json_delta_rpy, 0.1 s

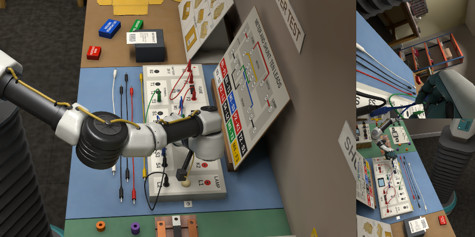R 335 -493 114, 52 33 -79, -9 94 34, 8, tips 17 30 106, 18 64 107, 7 44 74, -10 40 66, -22 39 60. Base. Camera -517 -976 1131, 64 34 -69, 50 -87 3

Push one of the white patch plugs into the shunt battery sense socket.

{"arm": {"position": {"x": 7.9, "y": 0.6, "z": 4.1}, "rotation": {"roll": 0.8, "pitch": 2.4, "yaw": -3.0}}}
